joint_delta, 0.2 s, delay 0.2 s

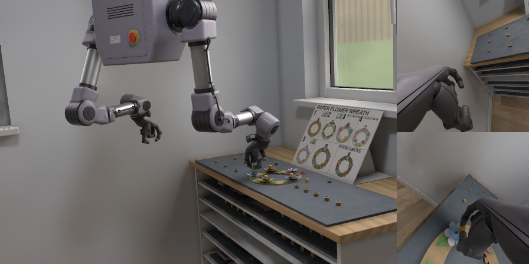R joints -2 0 91 33 -71 -65, 405 -180 48, 0 0 -100, 51 86 0, 2, tips 14 33 108, 22 56 110, 5 45 63, -12 43 55, -28 40 51. L joints -31 1 125 -5 -57 11, 306 290 149, 0 0 -100, -99 -14 0, 23, tips 15 -20 108, 23 -73 109, 5 -43 74, -11 -40 66, -27 -37 59. Torso joints 654. Base. Camera -1202 -1167 519, 78 61 -16, 61 -79 -7

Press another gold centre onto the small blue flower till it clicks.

R500500494502506496498t503512495i499488492m500500500r500500500l500500500 L500500500501500500499t500500500i500500500m500500500r500500499l500500500 B500500500
